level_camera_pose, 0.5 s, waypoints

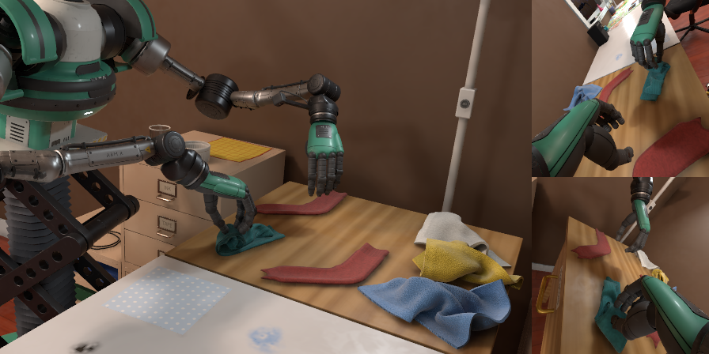R -38 449 991, 18 98 8, 89 -20 41, 13, tips 15 34 124, 21 61 125, 4 62 125, -12 59 121, -27 61 109. L 131 408 1139, 1 100 0, 1 0 100, 42, tips 15 -18 124, 21 -75 125, 4 -75 126, -13 -76 122, -27 -78 109. Base. Camera 670, 2 33 94, 100 -7 0
R490612498518598508589480541013t500500500i500500500m500500500r500500500l500500500 L533602535501600500501500600042t500500500i500500500m500500500r500500500l500500500 B500500500

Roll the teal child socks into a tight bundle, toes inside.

R491614498485599493590516541000t501513496i500492498m500497499r500497500l500496500 Li500499500r500499500l500499500
